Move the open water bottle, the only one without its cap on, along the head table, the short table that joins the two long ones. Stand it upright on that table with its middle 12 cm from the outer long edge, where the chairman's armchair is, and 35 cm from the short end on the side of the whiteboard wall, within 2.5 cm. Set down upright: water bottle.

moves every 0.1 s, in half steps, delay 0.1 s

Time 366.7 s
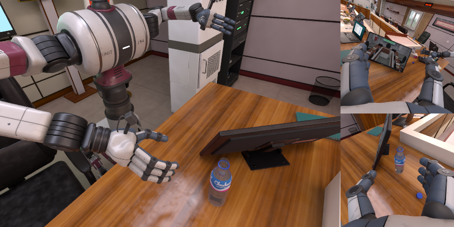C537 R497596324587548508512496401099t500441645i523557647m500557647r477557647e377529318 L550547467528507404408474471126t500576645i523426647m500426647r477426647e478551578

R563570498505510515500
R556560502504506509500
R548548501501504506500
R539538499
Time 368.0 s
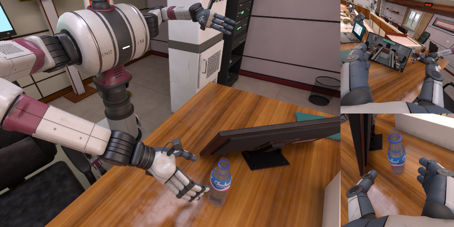C537 R515614324583555506507500400085t500448645i523551647m500551647r477551647e406531317 L550547467528507404408474471126t500576645i523426647m500426647r477426647e478551578

R533528501i500495500m500495500r500495500
R544532502t500495500
R548534502t500508500i500493500m500493500r500493500
R546530502t500502500i500498500m500498500r500498500
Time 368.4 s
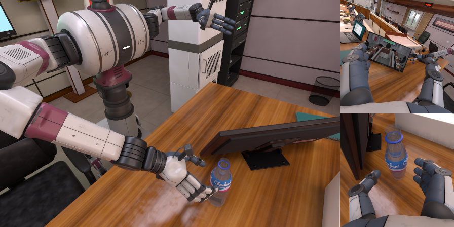C537 R524621324583555506507500400076t500451645i523545647m500545647r477545647e415537317 L550547467528507404408474471126t500576645i523426647m500426647r477426647e478551578

R539526501t500504500i500498500m500498500r500498500
R531522501t500500499i500502500m500502500r500502500
R523518503
R515510503
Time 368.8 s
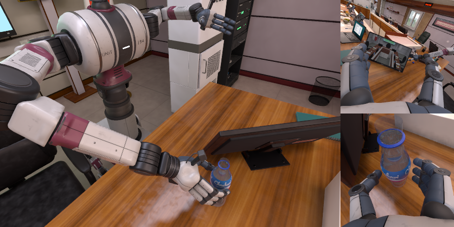C537 R531626324583555506507500400072t500454645i523544647m500544647r477544647e421543318 L550547467528507404408474471126t500576645i523426647m500426647r477426647e478551578

R508506500
R504502499t500500501
hold
hold
Rt500504500i500496500m500496500r500496500
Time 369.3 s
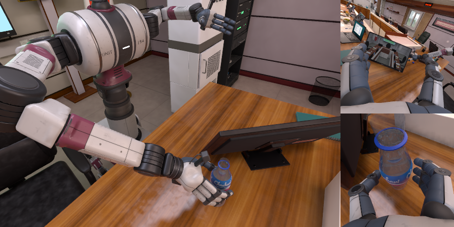C537 R532627325583555506507500400071t500455645i523544647m500544647r477544647e423544318 L550547467528507404408474471126t500576645i523426647m500426647r477426647e478551578

Ri500495500m500495500r500495500
Rt500504500i500495500m500495500r500495500
Rt500505500i500495500m500495500r500495500
Rt500505500i500495500m500495500r500495500
Rt500505500i500495500m500495500r500495500
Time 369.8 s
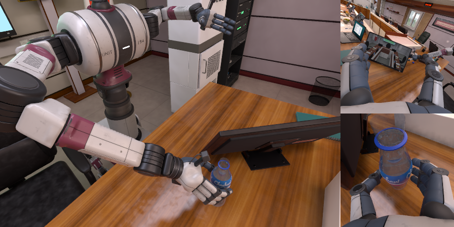C537 R532627325583555506507500400060t500460645i523538647m500538647r477538647e423544318 L550547467528507404408474471126t500576645i523426647m500426647r477426647e478551578

Rt500505500i500495500m500495500r500495500
Rt500501500i500495500m500495500r500495500
Ri500495500m500500499r500495500
Rt500499500i500499500r500495500
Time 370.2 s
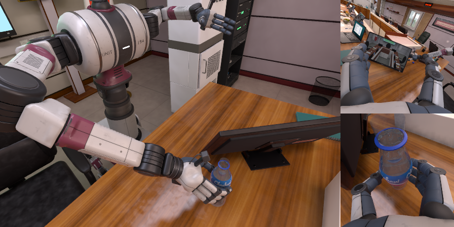C537 R532627325583555505507500400056t500461645i523533647m500535647r477533647e423544318 L550547467528507404408474471126t500576645i523426647m500426647r477426647e478551578

Rt500505499i500499500m500498500r500499500
R500500500t500511498i500497499m500495500r500498499
Rt500515498i500495499m500493500r500496499
Ri500494499r500495499
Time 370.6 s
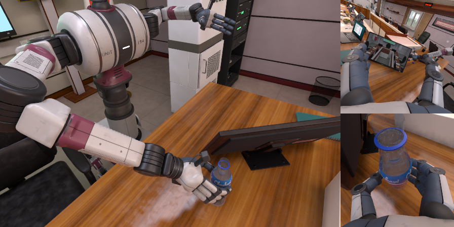C537 R532627325583555506507500400054t500463645i523532647m500534647r477532647e423544318 L550547467528507404408474471126t500576645i523426647m500426647r477426647e478551578

Rt500513498i500493499m500492499r500493499
hold
hold
R500494500
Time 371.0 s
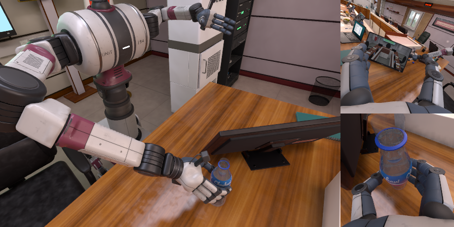C537 R532627325583555505507500400052t500464645i523532647m500534647r477532647e423544318 L550547467528507404408474471126t500576645i523426647m500426647r477426647e478551578

R498488498
R491476496
R482470494
R473468492
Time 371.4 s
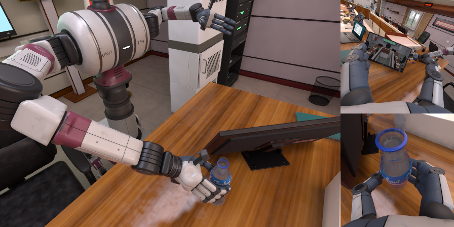C537 R530623324583555505506500400052t500464645i523532647m500534647r477532647e420540318 L550547467528507404408474472126t500576645i523426647m500426647r477426647e478551578

R471474490
R477484491
R485492495
hold
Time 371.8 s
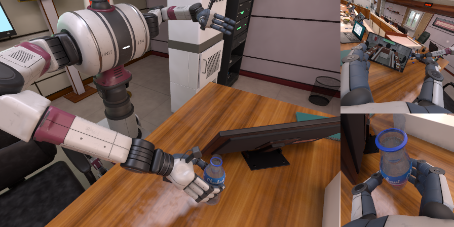C537 R525619322583555505507500400052t500464645i523532647m500534647r477532647e414538317 L550547467528507404408474471126t500576645i523426647m500426647r477426647e478551578

hold
hold
hold
hold
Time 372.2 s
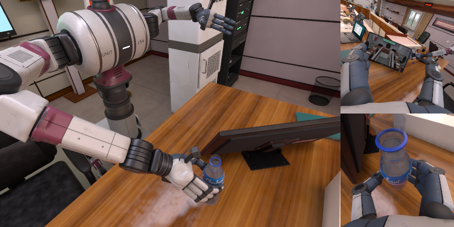C537 R525619322583555506507500400052t500464645i523532647m500534647r477532647e414538317 L550547466528507404408474471126t500576645i523426647m500426647r477426647e478551578

hold
hold
hold
hold
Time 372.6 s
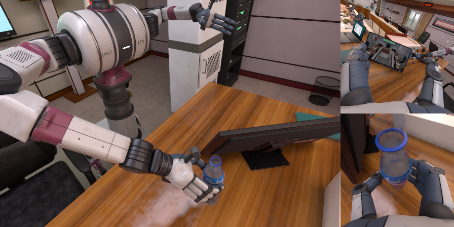C537 R525619322583555506507500400052t500464645i523532647m500534647r477532647e414538317 L550547467528507404408474471126t500576645i523426647m500426647r477426647e478551578

hold
hold
Re491510496
hold
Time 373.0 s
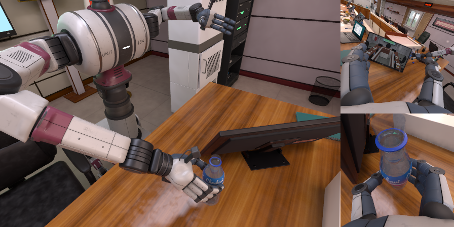C537 R525619322583555505507500400052t500464645i523532647m500534647r477532647e414539316 L550547467528507404408474471126t500576645i523426647m500426647r477426647e478551578

Re487516495
hold
Re489516496
hold
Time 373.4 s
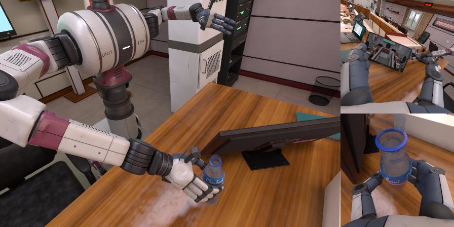C537 R525619322583555505507500400052t500464645i523532647m500534647r477532647e412541316 L550547467528507404408474471126t500576645i523426647m500426647r477426647e478551578

Re489516496
R498496500
R493496504
R488494509
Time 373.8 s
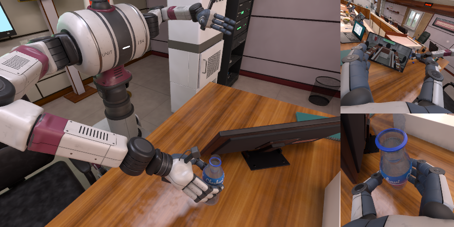C537 R525619322583555505507500400052t500464645i523532647m500534647r477532647e410543315 L550547466528507404408474471126t500576645i523426647m500426647r477426647e478551578

R473494518
R461494527
R448490541500498500500
R441488555500496500500
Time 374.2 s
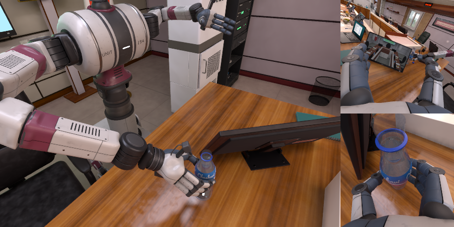C537 R517618328583555506507500400052t500464645i523532647m500534647r477532647e403541314 L550547466528507404408474472126t500576645i523426647m500426647r477426647e478551578

R443488573500494500500
R448488586500494500500
R463488597500494500500
R476492602502492502500e513502501
